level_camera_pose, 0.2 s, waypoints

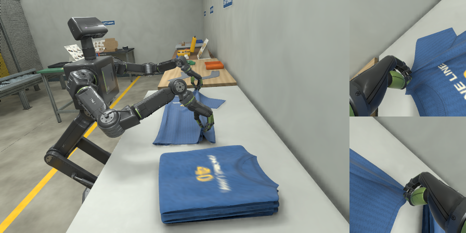R 95 430 806, -2 100 0, 100 2 -5, 0, tips 17 45 122, 22 60 126, 4 58 125, -13 53 122, -28 54 109. L 123 433 1411, -2 100 0, -100 -2 4, 0, tips 17 -47 121, 22 -61 126, 4 -58 125, -13 -53 122, -27 -56 109. Base. Camera 503, -3 41 91, 100 8 0
R524607451498600500600502495000t500500500i500500500m500500500r500500500l500500500 L531608603498600500400498504000t500500500i500500500m500500500r500500500l500500500 B500500500

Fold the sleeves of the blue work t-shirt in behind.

R521604452496600500600504495000t503526486i498478491m500490495r500499500 L528605603496600500400496505000t501478488i498519493m500509496
